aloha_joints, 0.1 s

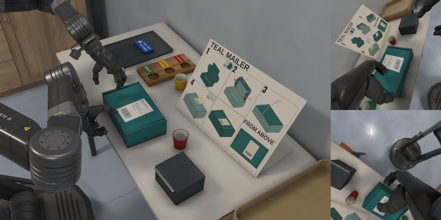R joints 89 54 -102 138 62 -78 -102, 368 -180 193, 81 14 -57, -57 -9 -82, 59, tips 15 10 125, 24 84 126, 6 84 126, -10 40 66, -22 39 60. L joints 70 31 -80 114 51 -79 54, 414 29 163, -13 7 -99, -87 46 15, 60, tips 15 -10 125, 24 -85 125, 6 -85 125, -10 -40 66, -21 -39 60. Torso joints 345. Base. Camera 266 -939 974, 25 67 -70, 94 -34 1
[1.223, 0.533, -1.404, 1.984, 0.884, -1.374, 0.940, 0.63, 0.015, -0.010, 0.125, 0.024, -0.085, 0.125, 0.006, -0.085, 0.125, -0.010, -0.040, 0.066, -0.021, -0.039, 0.060, 1.551, 0.950, -1.772, 2.413, 1.080, -1.357, -1.775, 0.62, 0.015, 0.010, 0.125, 0.024, 0.084, 0.126, 0.006, 0.084, 0.126, -0.010, 0.040, 0.066, -0.022, 0.039, 0.060, 0.345, 0.000, 0.000, 0.000]

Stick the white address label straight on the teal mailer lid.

[1.243, 0.710, -1.354, 2.119, 0.972, -1.382, 0.889, 0.63, 0.015, -0.010, 0.124, 0.024, -0.085, 0.125, 0.006, -0.085, 0.125, -0.010, -0.041, 0.066, -0.021, -0.039, 0.060, 1.554, 0.952, -1.770, 2.412, 1.085, -1.357, -1.778, 0.62, 0.015, 0.009, 0.125, 0.024, 0.084, 0.126, 0.006, 0.084, 0.126, -0.010, 0.040, 0.066, -0.021, 0.039, 0.060, 0.346, 0.000, 0.000, 0.000]
